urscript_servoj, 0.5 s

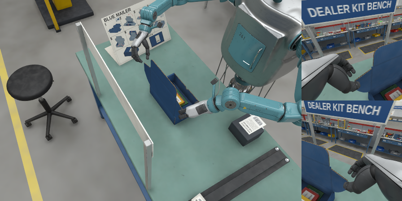R joints 71 47 -60 82 80 -52 35, 616 -212 229, -3 53 -85, 100 5 0, 26, tips 15 26 125, 21 67 125, 4 67 125. L joints 78 47 -73 94 67 -48 62, 599 157 228, 2 -53 -85, -100 -5 0, 26, tips 15 -26 124, 21 -67 125, 4 -67 125. Torso joints 352. Base. Camera 1007 574 1135, -27 -49 -83, -88 48 0
servoj([1.2402, 0.8197, -1.0445, 1.4308, 1.3982, -0.9155, 0.6120]) # right
rq_move(187) # right
set_thumb([0.015, 0.026, 0.125]) # right
set_index([0.021, 0.067, 0.125]) # right
set_middle([0.004, 0.067, 0.125]) # right
servoj([1.3551, 0.8202, -1.2751, 1.6340, 1.1608, -0.8452, 1.0833]) # left
rq_move(185) # left
set_thumb([0.015, -0.026, 0.124]) # left
set_index([0.021, -0.067, 0.125]) # left
set_middle([0.004, -0.067, 0.125]) # left
set_torso([0.352])
set_base([0.000, 0.000, 0.0000])

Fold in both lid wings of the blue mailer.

servoj([1.2111, 0.7944, -1.1014, 1.4262, 1.3600, -0.8360, 0.6422]) # right
set_thumb([0.015, 0.027, 0.125]) # right
servoj([1.3027, 0.7581, -1.2940, 1.6073, 1.0640, -0.8058, 1.1431]) # left
rq_move(186) # left
set_index([0.021, -0.068, 0.125]) # left
